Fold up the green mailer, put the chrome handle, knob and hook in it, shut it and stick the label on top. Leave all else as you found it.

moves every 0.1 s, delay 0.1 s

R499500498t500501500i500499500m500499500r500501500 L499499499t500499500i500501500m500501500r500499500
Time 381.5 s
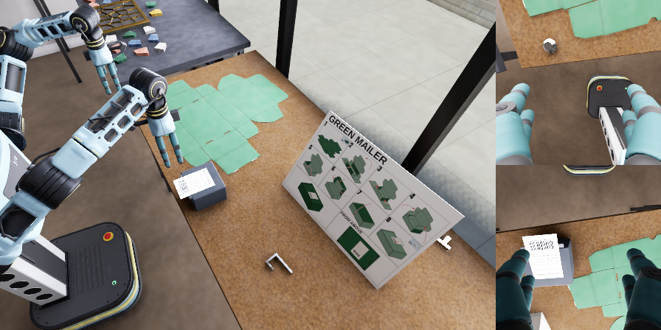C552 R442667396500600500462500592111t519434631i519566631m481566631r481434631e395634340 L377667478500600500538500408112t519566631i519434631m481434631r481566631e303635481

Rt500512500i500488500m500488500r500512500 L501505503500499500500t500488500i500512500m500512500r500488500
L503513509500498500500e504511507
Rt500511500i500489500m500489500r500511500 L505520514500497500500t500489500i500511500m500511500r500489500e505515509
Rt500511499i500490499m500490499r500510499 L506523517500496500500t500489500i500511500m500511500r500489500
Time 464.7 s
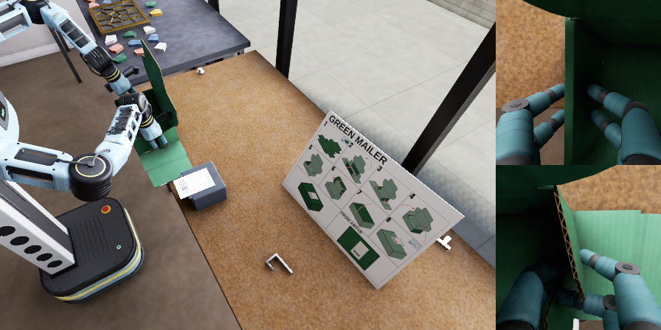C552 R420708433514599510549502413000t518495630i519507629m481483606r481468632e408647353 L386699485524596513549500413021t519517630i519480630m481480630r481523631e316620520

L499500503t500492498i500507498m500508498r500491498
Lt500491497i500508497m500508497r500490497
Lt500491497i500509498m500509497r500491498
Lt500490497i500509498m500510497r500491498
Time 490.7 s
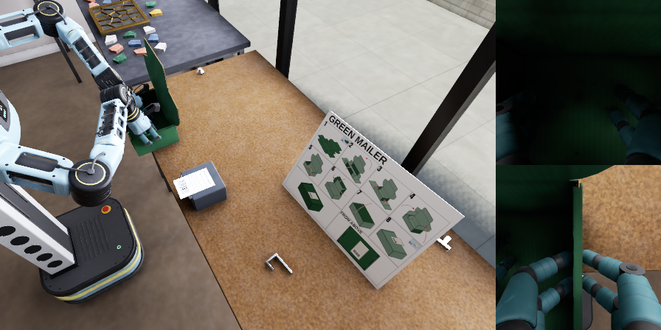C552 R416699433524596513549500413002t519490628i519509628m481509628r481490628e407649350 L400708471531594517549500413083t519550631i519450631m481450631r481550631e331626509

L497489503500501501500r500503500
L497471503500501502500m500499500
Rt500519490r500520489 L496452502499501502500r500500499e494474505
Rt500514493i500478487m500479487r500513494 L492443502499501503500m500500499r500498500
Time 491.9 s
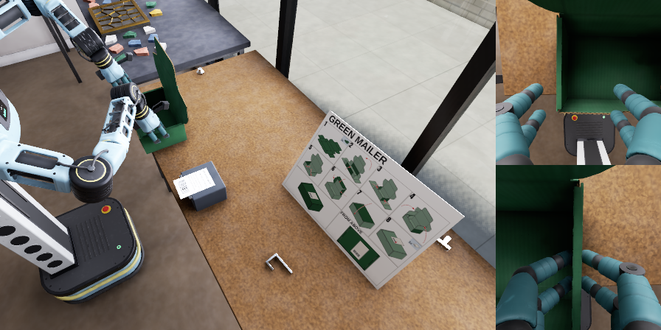C552 R425698435524596513549500413003t519490628i519509628m481508628r481489628e407648351 L389679477523597512548500412083t519550631i519450631m481450631r481551631e318612518

R542499507501499499500
R542499507
R542499507
R543499507e503493520
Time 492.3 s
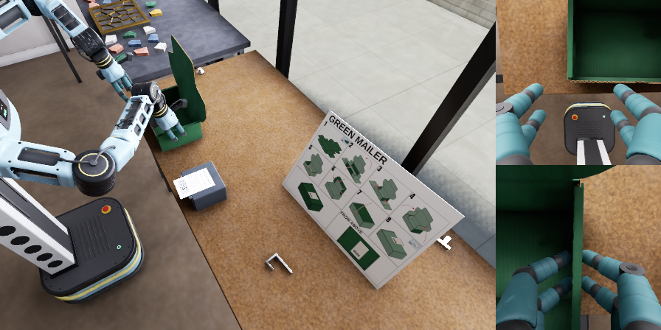C552 R440698438524596513550500413003t519490628i519509628m481508628r481489628e408647355 L389679477523597513548500412083t519550631i519450631m481450631r481551631e318612518

R542499507500499499500e503491522
R542498507
R540498506
R528498504
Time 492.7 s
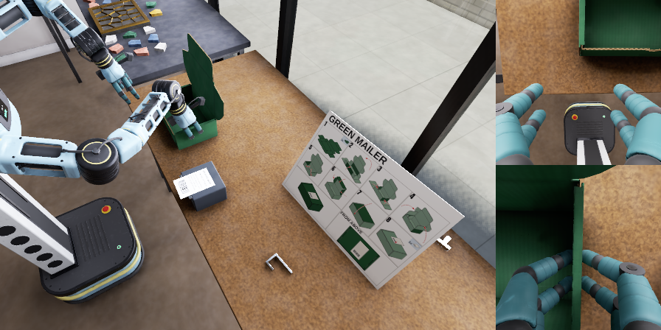C552 R455698440523596513550500414002t519490628i519509628m481508628r481489628e409644362 L389679477522597513548500412083t519550631i519450631m481450631r481551631e318612518

Ri500472480r500521489
R504499500
Rt500517491i500474483m500476485r500518492
Rt500514494i500479488m500481489r500512496
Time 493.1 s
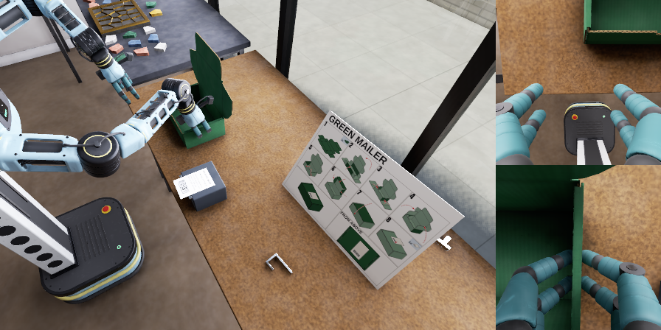C552 R460698441524596514551500414002t519490628i519509628m481508628r481489628e409643367 L389679477522597512548500412083t519550631i519450631m481450631r481551631e318612518

Rt500516492i500476485m500478486r500516493
Rt500518490i500473482m500475483r500520490
Ri500474483m500476485r500519491
R498499499t500513494i500481489m500483490r500510496 L497499499
L496498499
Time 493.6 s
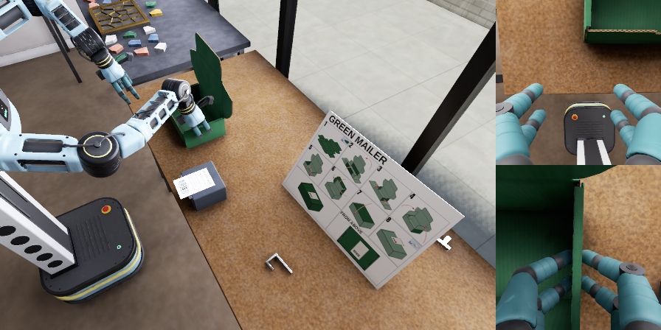C552 R460698441524596514551500414003t519490628i519509628m481508628r481488628e409643367 L389679477522597512548500412083t519550631i519450631m481450631r481551631e318612518

hold
L498499499
R499500499
hold
hold
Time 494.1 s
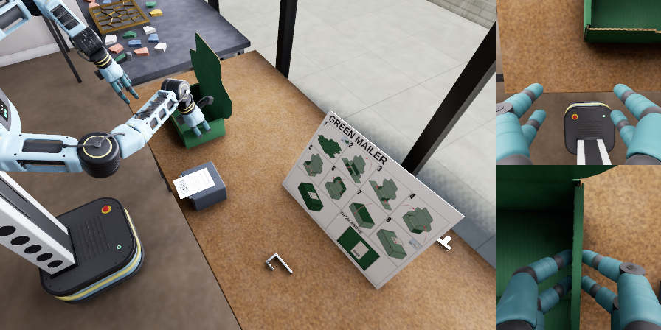C552 R460698441524596514551500414003t519490628i519509628m481508628r481488629e409643367 L388679477523597512548500412083t519550631i519450631m481450631r481551631e317612518

R499500499
R499502499t499508497i500486492m500488494r500505499
R499503499t499506498i500489494m500492496r500501500
R499504500t500504499i500492496m500495498r500499501
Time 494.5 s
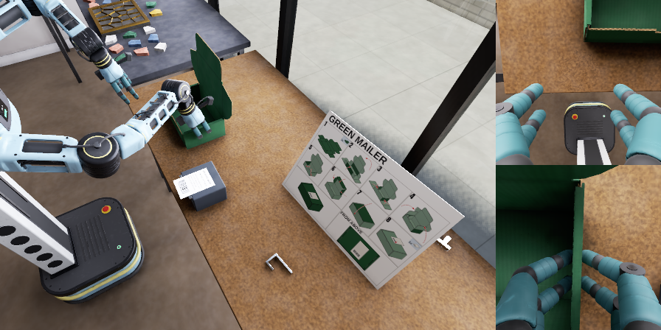C552 R460699441524596514550500414004t519489629i519509628m481508628r481487629e409643367 L388679477522597512548500412083t519550631i519450631m481450631r481551631e317612518

R499504500t500503499i500494497m500498498r500499500
R499505500m500498499
R499506500t500505498
R499506500m500497499r500501500
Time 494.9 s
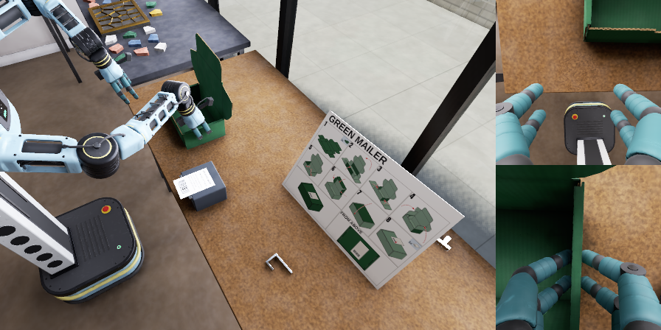C552 R460700441525596514550500414005t519488629i519509627m481509627r481485629e408644367 L388679477523597513548500412083t519550631i519450631m481450631r481551631e318612518

Ri500495498m500498499
R499504500
Rt500504499i500496499m500499500r500499500
hold
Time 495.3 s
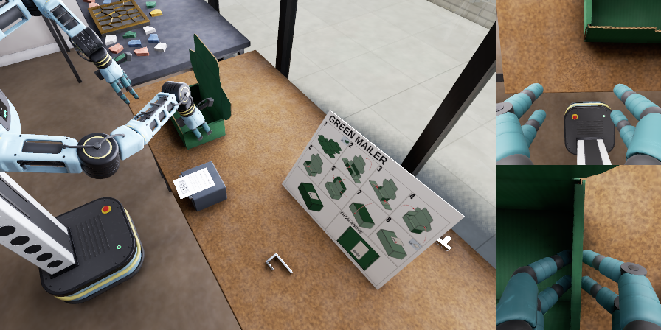C552 R460700441525596514551500414005t519489629i519510628m481509628r481486630e408644367 L388679477523597512548500412083t519550631i519450631m481450631r481551631e318612518

Rt500503500r500503498
Rt500502499
Rt500501499i500498499m500499499r500502499
Rt500500499i500499500m500500499r500499501
Rt500498500i500502500m500502500r500496501
Rt500496500i500504500m500504500r500494501
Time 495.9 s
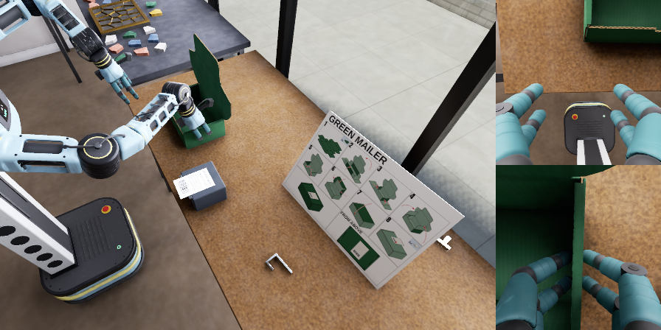C552 R460701441525596514550500414006t519488629i519511628m481510628r481486629e408644367 L388679477522597512548500412083t519550631i519450631m481450631r481551631e318612518

Rt500489501i500512501m500513502r500488501
Rt500480502i500526502m500524503r500477501
Rt500472503i500534502m500534503r500468501
Rt500460501i500541502m500542502r500461501
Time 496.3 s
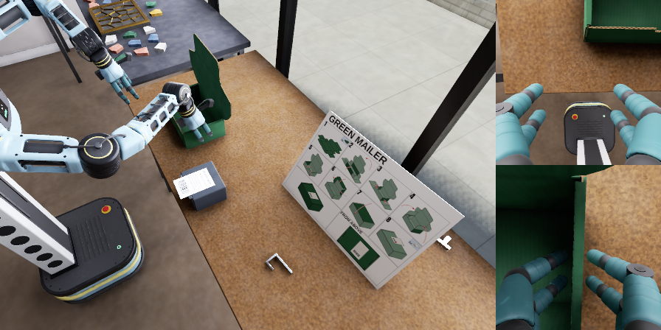C552 R460701441524596514550500414028t519477630i519522629m481521629r481475630e408644367 L388679477522597512548500412083t519550631i519450631m481450631r481551631e317612518

Rt500458495i500543495m500544495r500462495
Rt500459487i500544486m500543487r500457484
Rt500468484i500536482m500535483r500468484
Rt500479487
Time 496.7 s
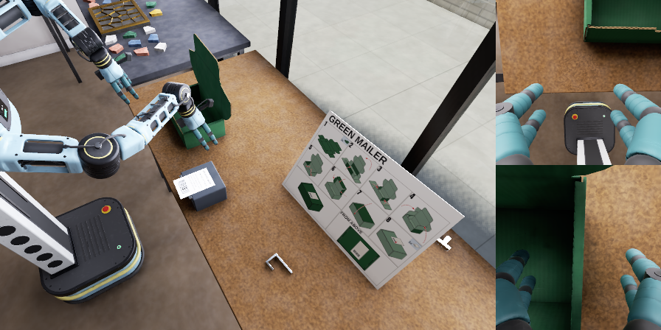C552 R460701441524596514550500414111t519428627i519571628m481570628r481430628e408644367 L388679477522597512548500412083t519550631i519450631m481450631r481551631e317612518

R500501500500501499500t500489492i500512491m500514490r500488491
R507506503500503495500t500494495
R514511507500505492500
R520514510502505489500t500499499
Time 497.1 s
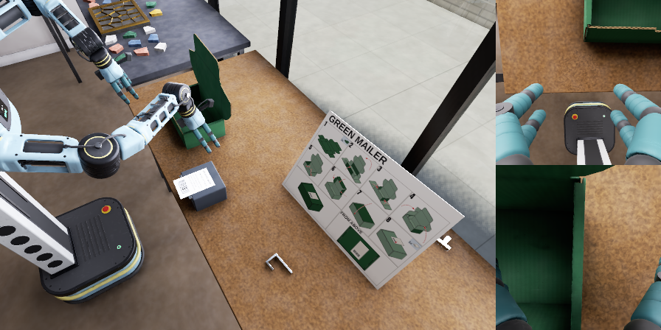C552 R461702441526596513549499413111t519407614i519593614m481593614r481408615e408644368 L388679477522597512548500412083t519550631i519450631m481450631r481551631e317612518

R520515511503503489500
R515516508503501491500
R509516505503500494500
R504518502
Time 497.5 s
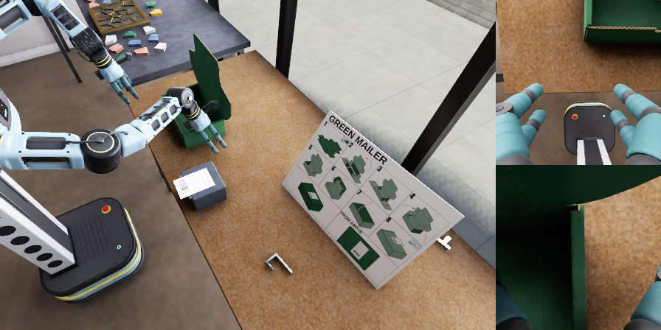C552 R468707445537592514545495411111t519406613i519594613m481595613r481407614e406646373 L388679477522597512548500412083t519550631i519450631m481450631r481551631e317612518

R501518500
R500518499
hold
hold
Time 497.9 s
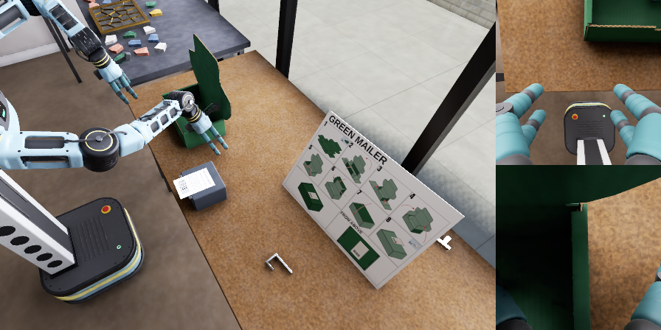C552 R469710446538591515546496411111t519406613i519594613m481595613r481407614e405647375 L387679477523597513548500412083t519550631i519450631m481450631r481551631e318612518

R502514498
R503509498
R503504498
R503503499
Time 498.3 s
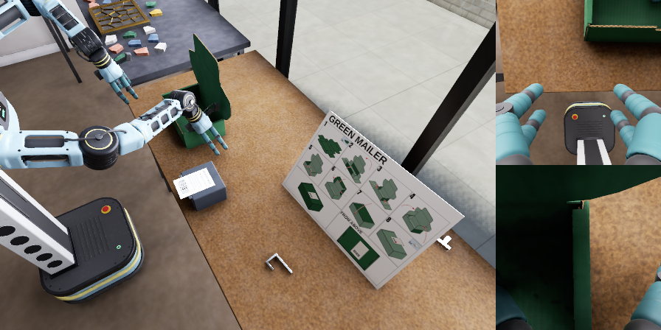C552 R468710446536592515546496411111t519406613i519594613m481595613r481407614e405647376 L387679477523597512548500412083t519550631i519450631m481450631r481551631e318612518

hold
R501504499
hold
hold
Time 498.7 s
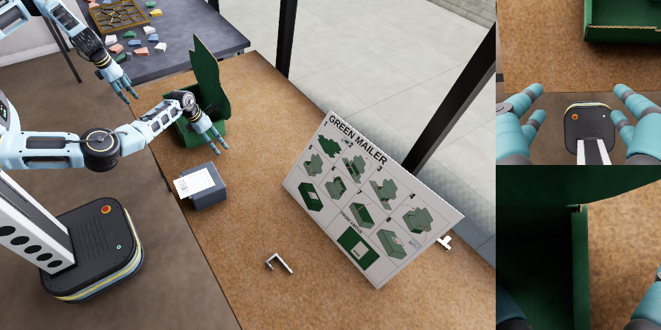C552 R469709446538591515546496411111t519406613i519594613m481595613r481407614e405647375 L388679477523597512548500412083t519550631i519450631m481450631r481551631e318612518

R497493497500500499500t500508505i500492505m500492505r500508505
R493480495499500501500t500513509i500487509m500486509r500513509e505491488
R489467493499500502500t500513508r500513508e509485485
R486456492498500503500t500513508i500488508m500489507r500512508e509482486
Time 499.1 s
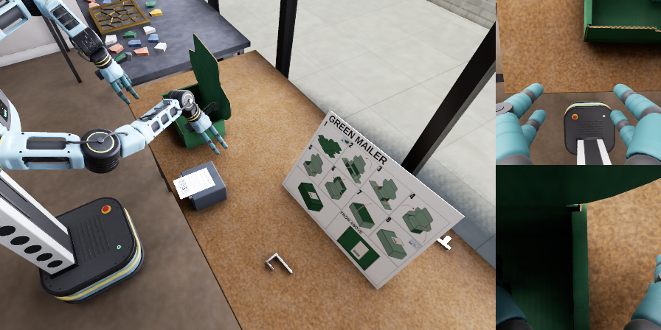C552 R468708445538592514545495411111t519413618i519588618m481588618r481413618e406647373 L388679477522597512548500412083t519550631i519450631m481450631r481551631e318612518

R483451491497500505500t500511507i500489506m500489507r500510506
R482447490497500507500t500512508i500491505m500489507r500513508
R482446490496500508500t500511505i500486507m500486507r500513506
R483449490496500508500t500512503m500487505r500512504
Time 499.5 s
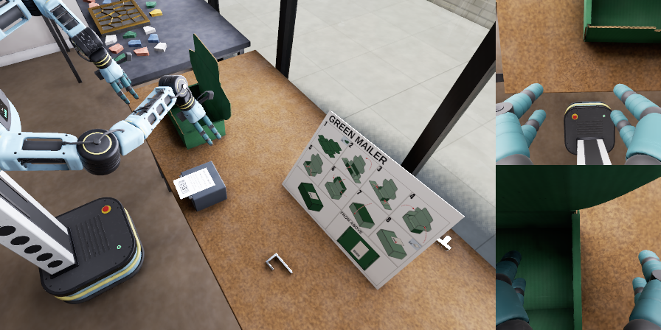C552 R463692442533593512546495411111t519428628i519575626m481575626r481426627e409641368 L388679477523597512548500412083t519550631i519450631m481450631r481551631e317612518

R487463493t500512501i500490504m500488503r500511502
R492480496t500513501i500491502m500488502r500514501
R496492498499500502500t500513500i500486500m500487500r500513500
Rt500512500i500487500m500488500r500512500
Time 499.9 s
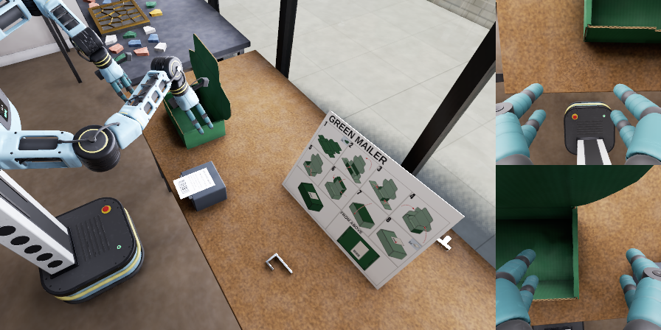C552 R459679440527596509546496411103t519443631i519563631m481561631r481441631e410636366 L388679477522597512548500412083t519550631i519450631m481450631r481551631e317612518

Rt500511500i500488500m500489500r500511500
Rt500512500i500488500m500488500r500512500
Rt500512500i500488500m500488500r500512500
Rt500512500i500488500m500488500r500512500
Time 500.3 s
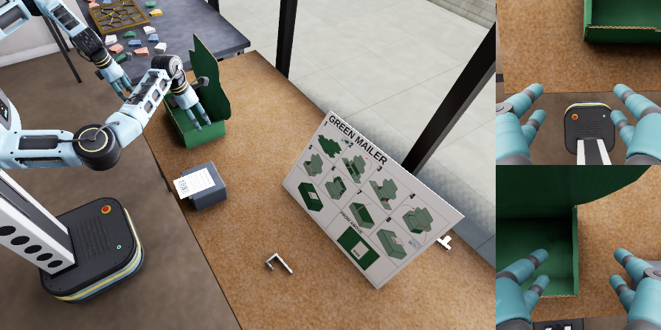C552 R459679440526596509546496411074t519458631i519548631m481547631r481455631e410636367 L388679477522597512548500412083t519550631i519450631m481450631r481551631e317612518

R499500500t500512500i500488500m500488500r500512500
Rt500511500i500488500m500488500r500512500
Rt500505500i500488500m500488500r500511500
Rt500504500i500488500m500494500r500505500
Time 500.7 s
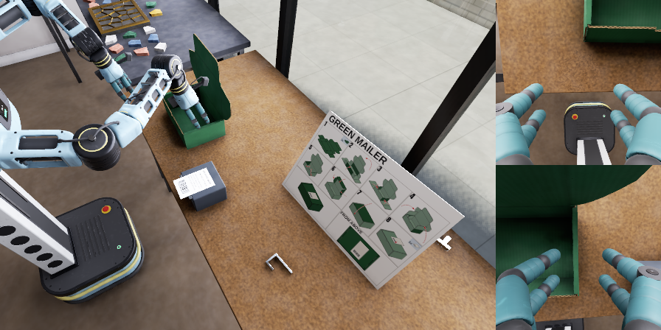C552 R459679440526596509546496411045t519473631i519535631m481533631r481469631e410636367 L388679477522597512548500412083t519550631i519450631m481450631r481551631e317612518

R499499499i500495500m500495500r500505500
R498499495500499500500t500501500m500499500r500501500 L497500496500498500500t500495500i500506500m500506500r500494500
R491500477500495501500t500504499i500495499m500493499r500507499 L484500480498486502500t500489500i500512500m500512500r500488500
R484501456499489502500t500501500i500497500m500497500r500501500e501503450 L470501460496472505500t500489500i500512500m500513500r500488500e518494487
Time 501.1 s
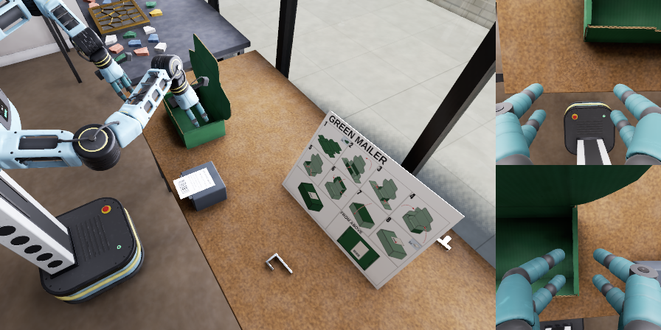C552 R459679440526596509546496411033t519477631i519526631m481526631r481476631e410636366 L388679476522597513548500412082t519549631i519451631m481450631r481550631e318612518

R478501438499482504500i500498500r500501500e498501432 L459501445493457507500t500489500i500512500m500512500r500488500
R476501431499477505500 L455501439491447508500t500488500i500512500m500512500r500488500
R475502430498474506500t500499500 L453502439489441508500t500488500i500512500m500512500r500488500
R475502432497471507500 L453502440487441506500t500488500i500512500m500512500r500488500
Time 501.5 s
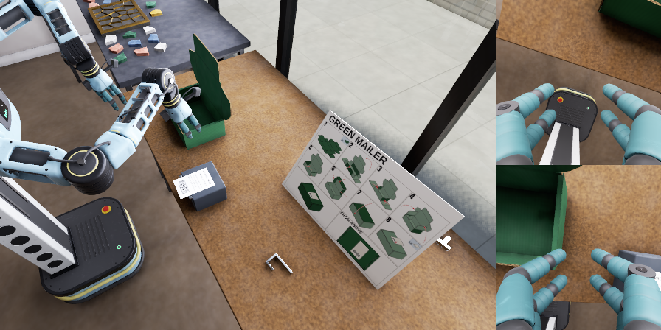C552 R453679423522597513561497421029t519478631i519523631m481523631r481478631e410636346 L376680461511599513580499440053t519535631i519465631m481465631r481536631e324610513

R474502433496469507500 L452503441488450504500t500489500i500512500m500512500r500488500
R474501432495468507500 L454502444490461503500t500494500i500506500m500505500r500495500
R474501432495468507500 L466501460494477502500t500496500i500505500m500505500r500495500
R475501432495468506500 L481500478t500496499i500505499m500504499r500496499
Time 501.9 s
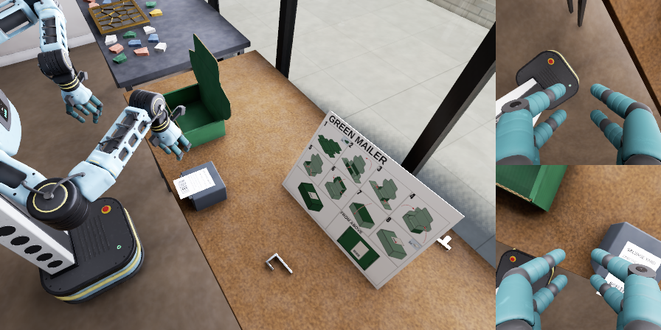C552 R444680400511598515584499446029t519477631i519523631m481523631r481478631e403634324 L361680441501600503600499496027t519521631i519478631m481477631r481523631e330612508

R475501433494469506500 L493500493498496501500t500493498i500510497m500510497r500490497
R475501433494470505500 Lt500500499i500501500m500501500r500498500
R475500433494472504500 Lt500502501m500499501
R474501433495475504500
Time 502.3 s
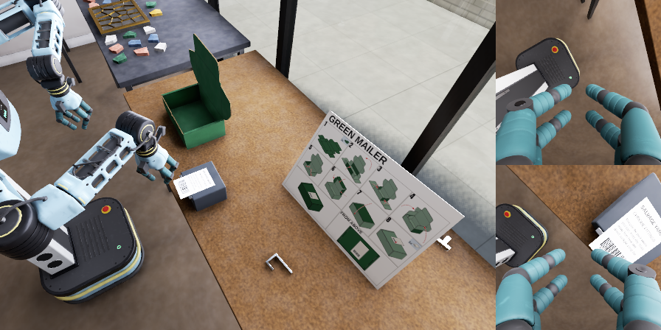C552 R436681377501599511598502480030t519477631i519523631m481523631r481478631e391628309 L356681435500600501600500506016t519516630i519484630m481484630r481517630e332612507

R474501432496481503500
R475501436497487502500
R482500454
hold
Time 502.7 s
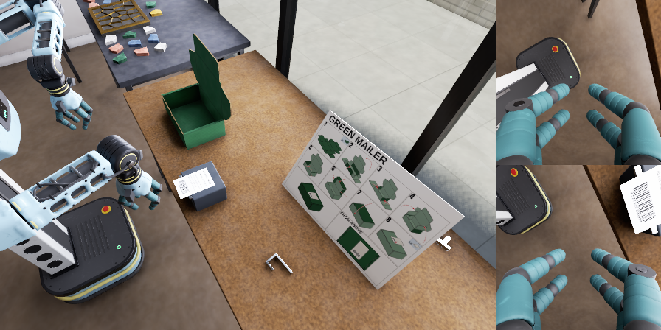C552 R427681354496600506600504504030t519477631i519523631m481523631r481478631e376618297 L356681435500600500600500506022t519519631i519481631m481481631r481519631e332612507

R496499493
hold
hold
hold
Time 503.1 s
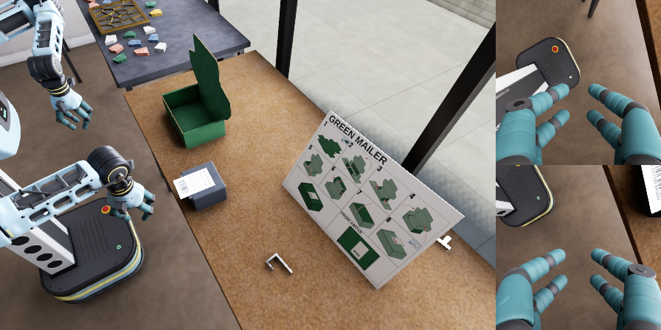C552 R425681348495600505600505506030t519477631i519523631m481523631r481478631e371615295 L356681436500600500600500506022t519519632i519481631m481481631r481519631e332612507

B500499500
L498500500 B500496501
B501492503
B502488505
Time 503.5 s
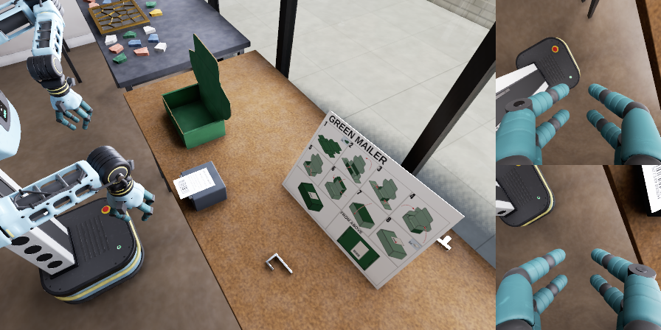C552 R425681348495600505600505506030t519477631i519523631m481523631r481478631e371615295 L356681435500600500600500506022t519519632i519481631m481481631r481519631e332612506

B502484506
B503480507
B503476508
B504472510
